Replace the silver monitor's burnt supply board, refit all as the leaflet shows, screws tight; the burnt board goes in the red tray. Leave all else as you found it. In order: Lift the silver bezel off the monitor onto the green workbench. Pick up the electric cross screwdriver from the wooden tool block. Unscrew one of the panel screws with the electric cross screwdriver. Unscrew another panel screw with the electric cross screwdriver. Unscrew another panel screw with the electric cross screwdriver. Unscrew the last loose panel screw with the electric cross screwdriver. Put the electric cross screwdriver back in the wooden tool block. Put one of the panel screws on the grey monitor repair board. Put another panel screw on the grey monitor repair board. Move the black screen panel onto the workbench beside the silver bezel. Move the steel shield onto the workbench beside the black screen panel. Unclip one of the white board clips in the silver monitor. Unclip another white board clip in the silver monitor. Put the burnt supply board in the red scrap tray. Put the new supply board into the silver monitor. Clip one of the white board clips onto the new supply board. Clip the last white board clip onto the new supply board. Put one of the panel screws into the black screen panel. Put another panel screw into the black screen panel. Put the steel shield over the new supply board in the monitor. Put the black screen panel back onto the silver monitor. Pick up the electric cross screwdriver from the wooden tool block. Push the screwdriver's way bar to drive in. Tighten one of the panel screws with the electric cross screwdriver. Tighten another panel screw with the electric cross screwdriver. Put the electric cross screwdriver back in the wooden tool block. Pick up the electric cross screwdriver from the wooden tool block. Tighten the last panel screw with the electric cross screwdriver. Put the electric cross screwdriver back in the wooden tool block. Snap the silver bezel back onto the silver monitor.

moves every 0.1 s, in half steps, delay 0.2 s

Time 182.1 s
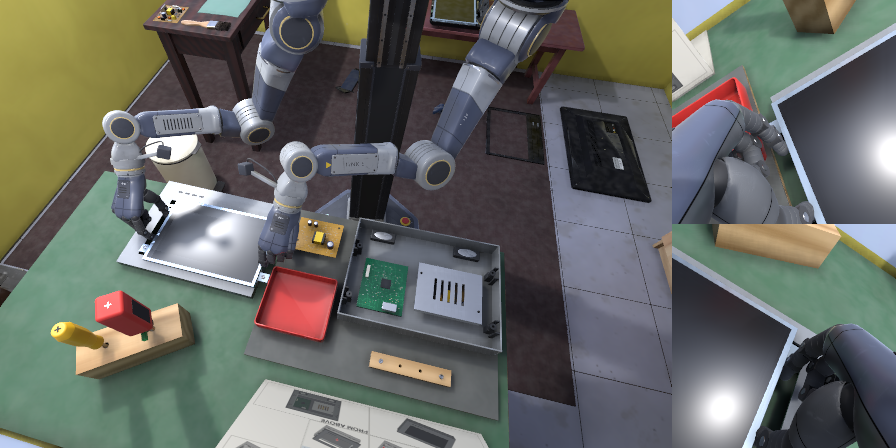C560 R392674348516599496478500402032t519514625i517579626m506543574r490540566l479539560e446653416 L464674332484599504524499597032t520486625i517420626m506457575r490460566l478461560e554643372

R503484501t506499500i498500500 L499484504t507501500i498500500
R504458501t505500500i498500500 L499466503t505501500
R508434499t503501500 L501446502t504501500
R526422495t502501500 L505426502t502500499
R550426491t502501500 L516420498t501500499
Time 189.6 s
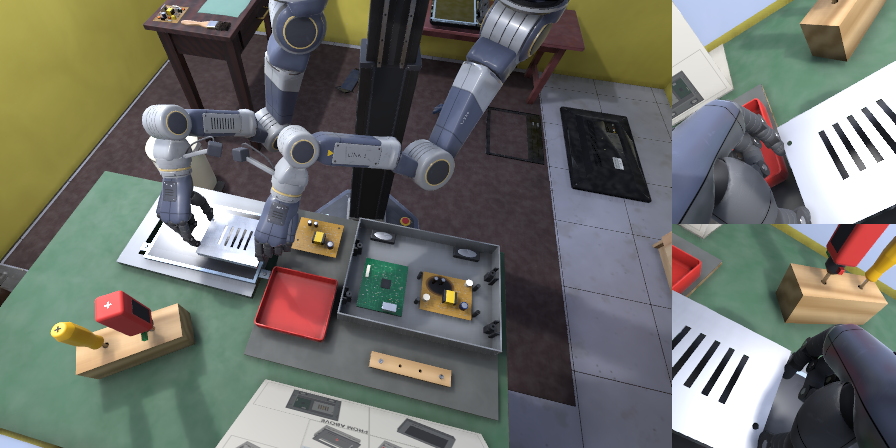C560 R424661338520598496478500402034t515513624i515581625m506543574r490540566l479539560e458658414 L462661330482598505522499598033t515487624i515420625m506457575r490460566l478461560e552640370

R505530502i500499500 L494526506
L498506505i501500500
hold
hold
R506512500 L498510505
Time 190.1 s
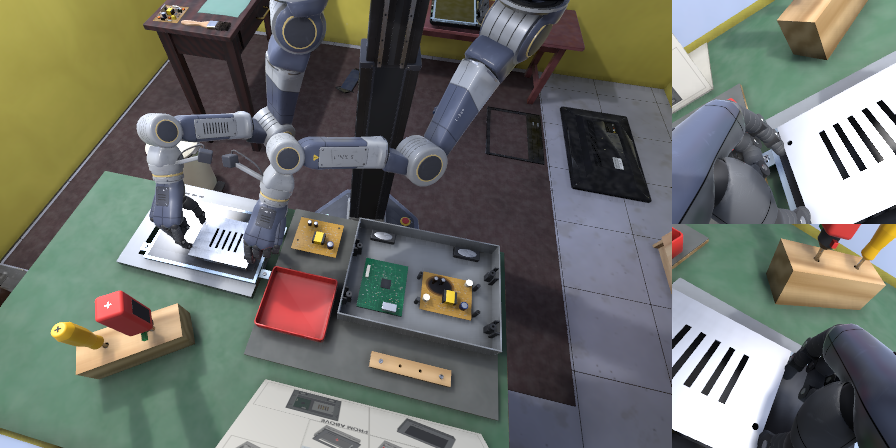C560 R420668340520598496478500402033t515513624i515580625m506543574r490540566l479539560e459658415 L457667331481598505522499598034t515487624i515420625m506457575r490460566l478461560e548638371

R511522500i501500501 L499520504
R511518500 L499516504
hold
R509502501
hold
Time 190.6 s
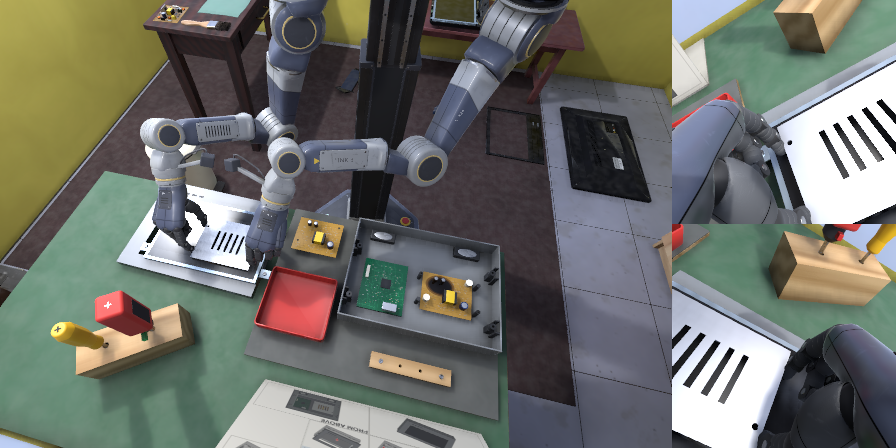C560 R420671340520598496478500402034t515513624i515580626m506543574r490540566l479539560e460659415 L457671331481598505522500598034t515487624i515420625m506457575r490460566l478461560e548639372

Rt506499500i501502500 L499498503t506502500i501498500
R501500502t506498500 L505498502
R495500504i500502499 L511498500t506502500
R493500505i500502499 L511498500t504502500i500498500
R495500504t502499500i499501500 L508498499i499499500
R499496503t500499500 L506496500t500501500i499500500
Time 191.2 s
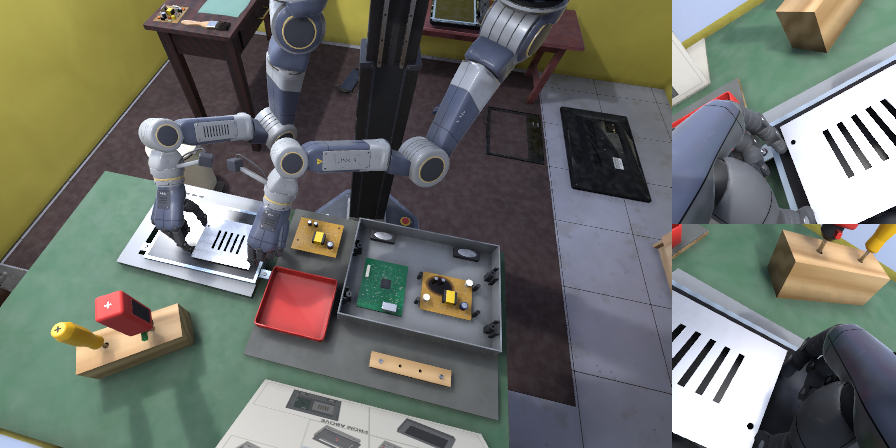C560 R418671340520598496478500402036t519511624i516582625m506543574r490540566l479539560e460658415 L458671331481598505522500598036t519489624i516418625m506457575r490460566l478461560e549640372

R501488502t498499500 L504490501t498500500
R503468501t496500500i500499500 L503468501t496500500
R503448501t496501500 L503448501t496499500
R501442502e458484496 L501442502
R501450504 L501450502
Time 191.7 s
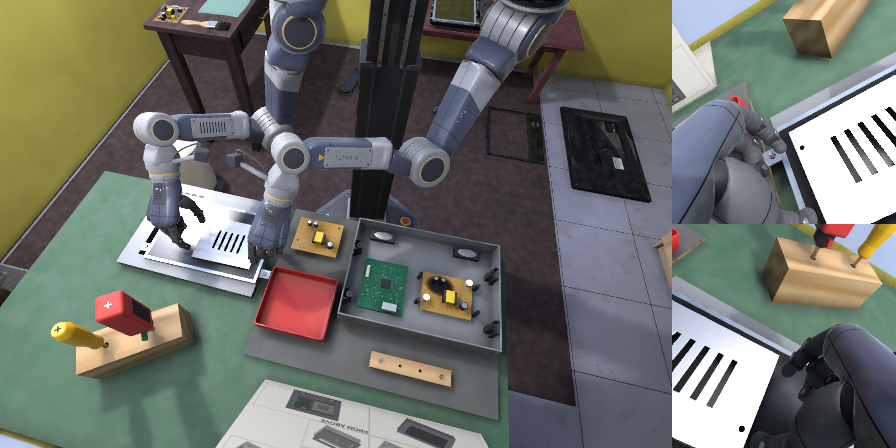C560 R418666340520598496478500402037t517511624i515583626m506543574r490540566l479539560e458658415 L459665331480598505522500598037t517489624i515417625m506457575r490460566l478461560e550640371

R501472504 L503470501
R503492501
L503500501
R503500501
hold
Lt500503501i500497501
